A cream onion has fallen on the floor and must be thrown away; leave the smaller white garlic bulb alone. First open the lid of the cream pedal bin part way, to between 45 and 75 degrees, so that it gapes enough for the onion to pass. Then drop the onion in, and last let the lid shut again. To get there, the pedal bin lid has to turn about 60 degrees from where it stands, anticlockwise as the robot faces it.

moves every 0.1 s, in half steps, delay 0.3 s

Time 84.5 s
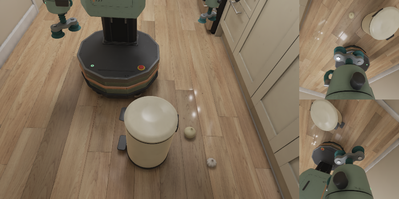C552 R448574364500600499430500429040e419526443 L559596429500600500411500454040e504507470

hold
R500506500 L500506500
R500520500e500518500 L500520500e500518500
R500536500e500536500 L500536500e500536500
R500546500e500544500 L500544500e500544500
R500544500e500542500 L500544500e499542497
R500538500e500540500 L500538500e499540502
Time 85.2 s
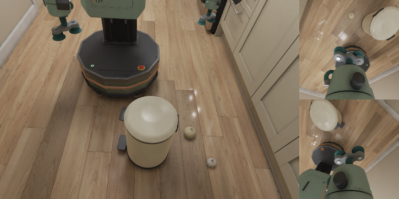C552 R448577364500600500430500429040e419527443 L559599429500600500411500454040e504508469

R500524500e500534500 L500524500e499532506
hold
hold
hold
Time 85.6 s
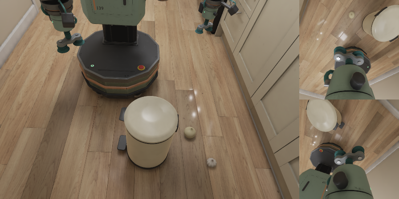C552 R448586364500600500429500429040e419537443 L559608429500600500411500454040e504518469

hold
R500502500
R499508502499500497500 L500506500500496500500
R501522503497498492500 L500520500498488499500
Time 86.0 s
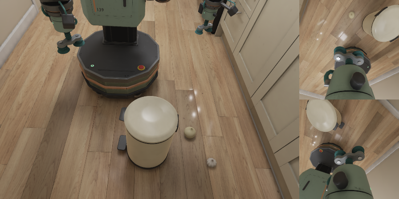C552 R448586364500600500430500429040e419539443 L559608429500600500411500454040e504519470

R505540504495496487500 L499534497495480498500
R506556507492494483500 L500548496492472499500
R506566507489492480500 L502556496492466499500
R507568508488492477500 L502560496491464500500
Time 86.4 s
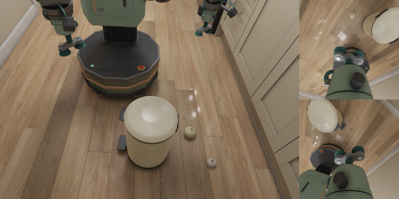C552 R448591365506600498431502428040e416537443 L559612429501600498415499447040e505520468

R507568510489494475500 L502560496489464500500
R507568510489494475500 L502560496489462500500
R507568510488494477500 L501558498491462500500
R507570508487494479500 L499558497491464500500
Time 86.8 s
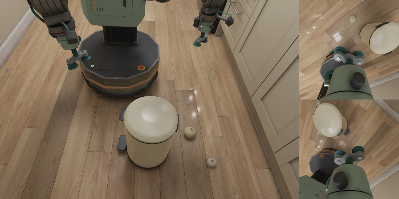C552 R450606366522597491435507424040e405535443 L560625427502600492431495427040e508522462

R507570508487494479500 L502558496488464501500
R507570510488492477500e466524478 L502560496488464501500
R507568510488492477500e467528476 L500558496490466502500
R507568508487494479500 L499558497489466504500
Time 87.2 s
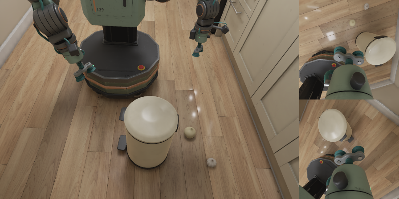C552 R451619368536592485440510421040e398537440 L560636427504599486451490413040e511525456

R506570507487494479500 L501558498489464504500
R507570510487494479500 L502560496489464506500
R507570510487494479500 L502560496489464506500
R506570507486496478500 L502558496489466506500e525546454
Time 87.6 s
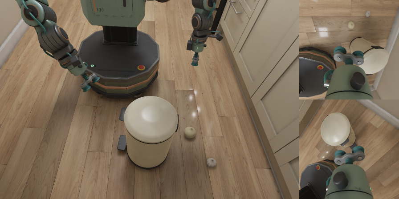C552 R453636370553582478447512416040e389545433 L560650426506598479479481404040e519533446

R506570507486496478500 L501558498489466506500
R507570510486494478500 L499558497489466506500
R507570510486494478500 L502558496486466507500
R507570510486496478500 L502558496486466507500
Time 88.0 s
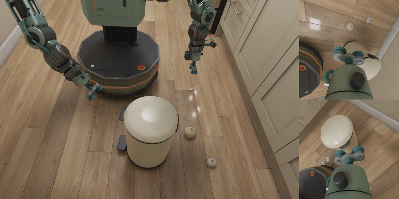C552 R454651372566570473452511413040e382558426 L560663425508596473506473404040e525543436

R507570508485496480500 L502558496487466510500
R507570508485496480500 L499558497487466510500
R507570510486496478500 L501558498487466510500
R505570509486498478500 L502558496487466510500
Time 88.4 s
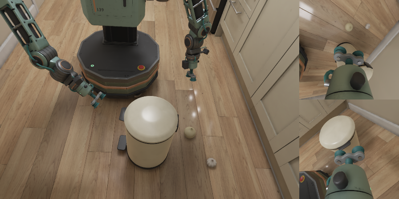C552 R456664373575558469456510411040e378571421 L560674424510594467529466411040e530552430

R507568508483498479500 L500558496486466511500
R507568508483498479500 L500558496486468511500
R505568509485498480500 L502558496486468511500
R505562509487498481500 L502556496485468513500
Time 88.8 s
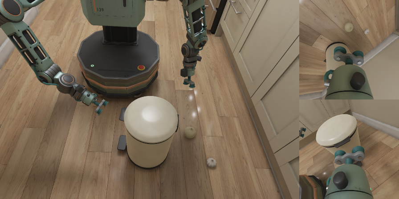C552 R458681375585540465460505408040e375598416 L560689423512591460556461427040e538568422

R506550507489498484500 L502558496485468513500
R505538504492498490500 L502558496487468514500
R503526503493500492500 L502556496486468516500
L500556496485470515500
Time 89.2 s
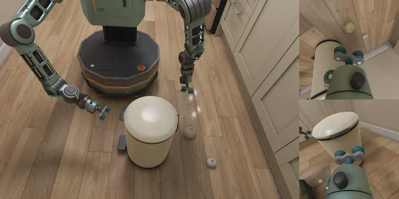C552 R459694377590525464462502407040e375620418 L561702422514588454575460447040e543583420

L501558494485470515500
L502556495485470515500
R500500500 L503556493486470516500
L503556493486470518500
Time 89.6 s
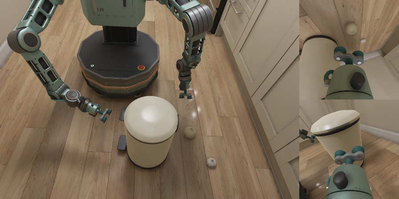C552 R459697377591521463462500407040e376626420 L561714421516584449589465470040e549596420

L503556493486470518500
L503554493484470517500
L502554490484472517500
L505554489485472519500
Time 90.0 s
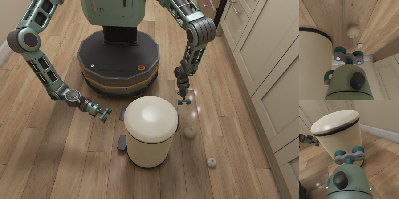C552 R459698377591521463462500407040e376626420 L561727419518581444597475495040e557609423

L503552488485474519500
L503548488486476518500
L505540489489480515500
L504528491491486511500
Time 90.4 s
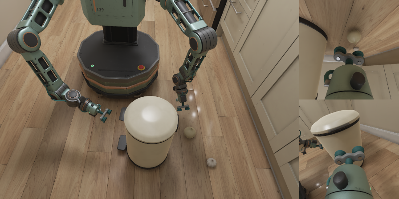C552 R459697377591521463462500407040e376626420 L562738417519576438598490518040e563622428

L502518495495492506500
L499508497498496504500
hold
hold
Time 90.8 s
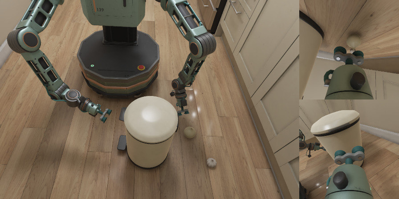C552 R459697377591521463462500407040e376626420 L563745415520574436596499529040e565628432

hold
R527498493 L505518480
R555494485 L509534460
R565494483 L510542454
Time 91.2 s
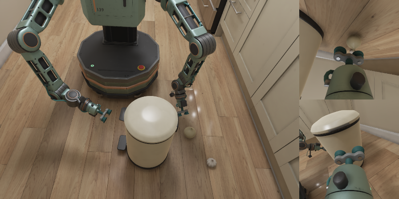C552 R459698377591521463462500407040e376626420 L563745415520574436595500530040e565629432

R562494484 L509540456500500500460
R550494487 L509538460
R535492491e531496494 L510534467
R520488494 L507526475
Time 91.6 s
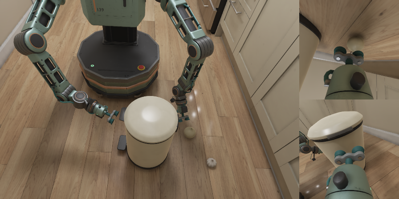C552 R472696374591521463463500407040e385628419 L564754406520574436596500530040e563636434

R511482496 L506520483
R503474499 L503516488
R500466500 L503516493
R500458500 L502516495
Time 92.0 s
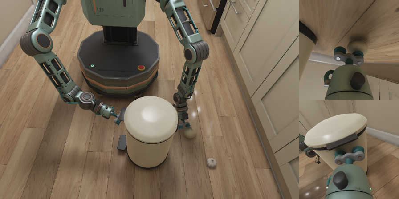C552 R477695373591521463462500407040e389627418 L566759400520574436596500530000e561641435

R503454499 L502516496
R510442498
R519432497 L498504499
R532422497 L499492502
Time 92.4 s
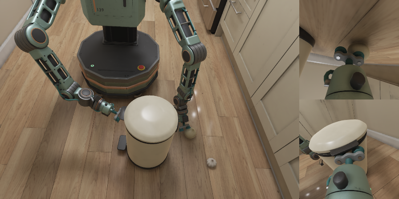C552 R477687373591521463462500407040e387620416 L567763398520574436595500530000e560644437

R546416494 L498476504
R558414493 L498452504
R564416494 L496436505
R564418494 L491432505
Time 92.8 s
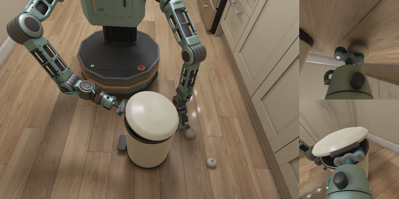C552 R482672372591521463462500407040e387608415 L566762399522574436595499532000e559645437

R562422493 L484432506501506503500
R562432493 L478430510502506501500
R562440493 L473424512502506501500e520428489
R558454493 L470426513501508503500
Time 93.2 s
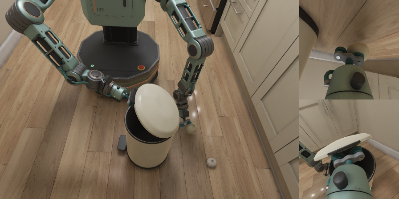C552 R496652370591521463463500407040e394593414 L565747400522574437595498531000e564629432

R549468493 L470430513
R535480496 L474442510
R523488497 L479456508501506503500
R514494498 L487478505
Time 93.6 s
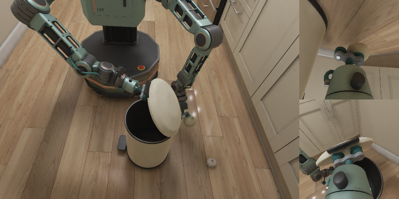C552 R508642369591521463463500407040e402587415 L559731403522575437595497530000e568614430

hold
L498500499
L498500499498506504500
L498500499499508506500
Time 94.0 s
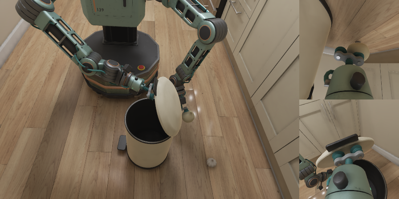C552 R511640369591521463462500407040e405587415 L557725405522575437596496529000e569609430

hold
hold
L487478505501506503500
L474454510
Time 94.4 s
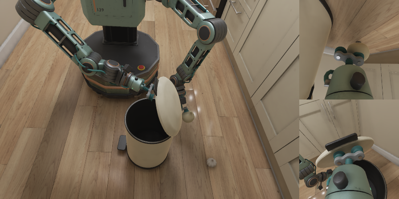C552 R511640369591521463462500407040e405587415 L557725405520575437596498527000e569609430

L460432515502506501500
Re500500500 L450418519502508501500e517442512
Re506494501 L442412522504506500500e519448515
L439412523506506501500e496458500
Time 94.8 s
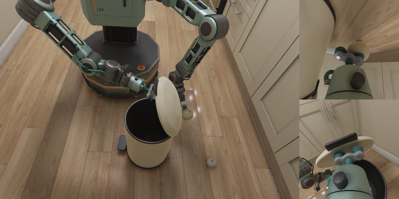C552 R511640369591521463462500407040e405587415 L552717407520575437596497526000e570602430

L437418518507504499500e437456461
R500498500 L439420514508502497500e389454439
L431418513511500496500e363448443
L426420513513498495500e353436461
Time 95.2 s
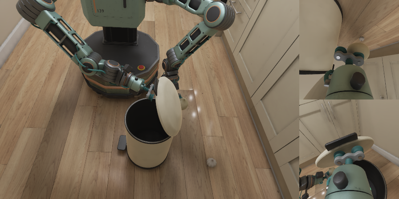C552 R511640369591521463462500407040e405587416 L541699412521578441597493525000e567591429

L423422509512498492500e355416486
L421424504511498494500e384414509
L420430493507504499500e435424523
L421434476499514506500e477436527
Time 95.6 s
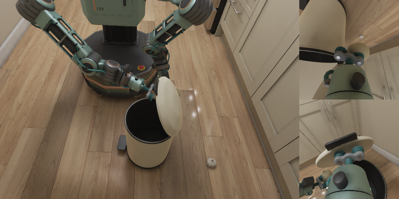C552 R511640369591521463462500407040e406586415 L528684414528580447595485528000e543581420

L434450462492524514500e512458523
L451468454486530518500e542482514
L465488445482534520500e574510507
L478502436482534520500e605532505
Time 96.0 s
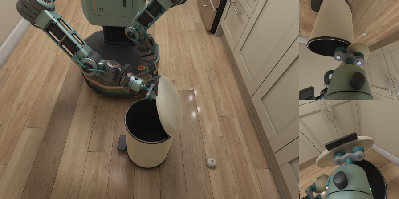C552 R511640369591521463462500407040e405586415 L511668410526580446596484522000e524562424

L493522427486528518500e628556507
L506544419490524513500e629574510
L513552422493520510500e607576511
L514548434497516507500e579566509
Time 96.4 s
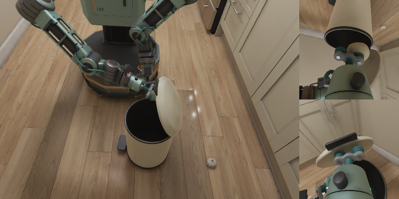C552 R511640369591521463462500407040e405586415 L505669396505574433600496504000e540566424

L511538452499512506500e550548507
L505530465500510504500e530538502
L500518480500510504500e519526502
Le514514502
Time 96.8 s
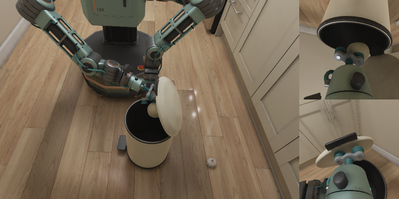C552 R511640369591521463462500407040e405586415 L507679382497572431600500495000e555578425

Le511504505
Le510506502
Le508506501
Le508506501
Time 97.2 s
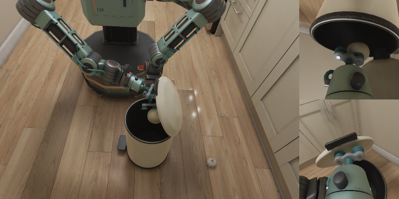C552 R511640369591521463462500407040e405586415 L507681379495572431600500493000e556580425

Le508506501
Le508506501
L497498501e510508502
Le508506501
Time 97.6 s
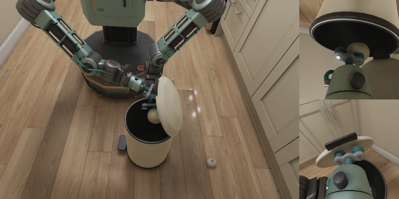C552 R511640369591521463462500407040e405586415 L507681379495572431600500493000e556580425

Le506506501
Le505504502
L499498502e505504502
Le505504502
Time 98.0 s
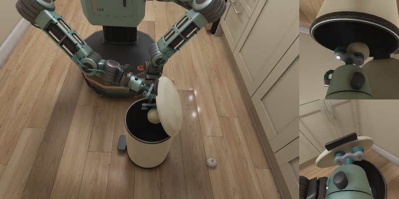C552 R511640369591521463462500407040e405586415 L507681379495572431600500493000e556581425

L500500500500500500530
hold
hold
hold
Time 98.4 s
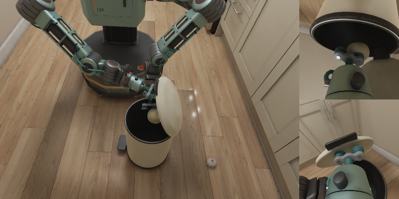C552 R511640369591521463462500407040e405586415 L507681379496572431600500494000e556580425

hold
hold
L498496504
L494488517497500501500
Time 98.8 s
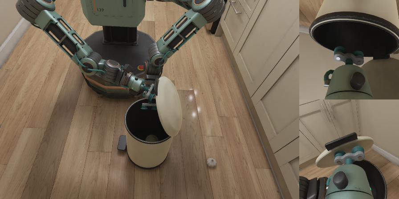C552 R511640369591521463462500407040e405586415 L507681379496572431600500494040e556580425

R495502502 L488480532
R479514504 L473480549
R459528504 L457482562
R441544504 L445488565503500499500
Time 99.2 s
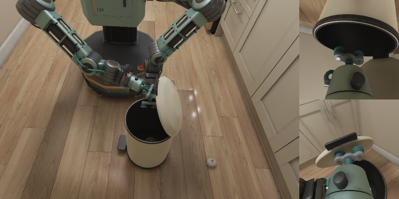C552 R511640369591521463462500407040e405586415 L507679382495571430600500494040e556580425

R435558508 L440490565
R433568507 L436490565502500501500
R437574509 L435490563
R438578507 L436490559
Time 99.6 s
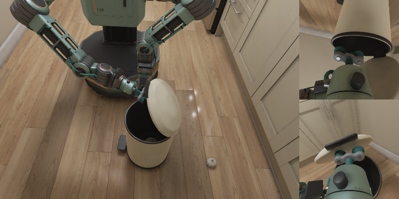C552 R500649370590521463462500407040e397590414 L496676397496572431600500494040e539576420

R439580508 L443492553e341482517
R444580508 L454494543e368484526
R451580507 L466496533e411494522
R463580505 L483500519e460502511
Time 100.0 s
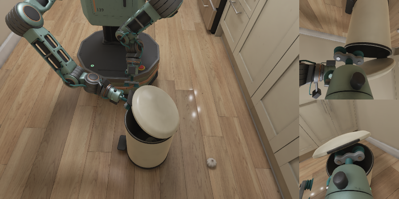C552 R488663371591521463462500407040e391599414 L484674408495572431600500493040e516575419

R474570504
R486562502 L500500500
R493552501
R499544502
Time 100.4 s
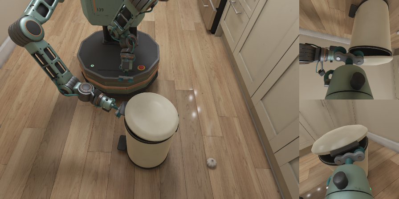C552 R478680372591521463462500407040e387612415 L478674414496572431600500494040e496573423

R497538501
R485534504
R463526510
R438514516
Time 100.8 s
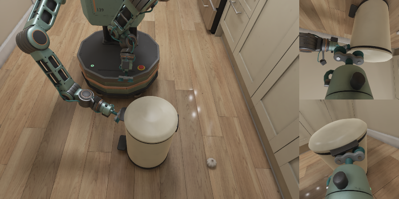C552 R477691373591521463462500407040e388622417 L478674414496572431600500494040e496573423

R419506520
R411500522
R416496521e446482509
R433494518e460482506
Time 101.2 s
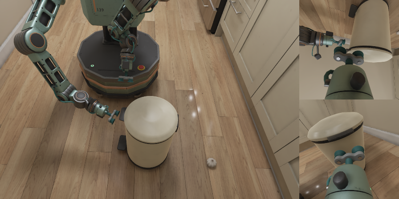C552 R465696376591521463462500407040e380625419 L479674414496572431600500494040e496573422

R455496513
R478498505
hold
hold
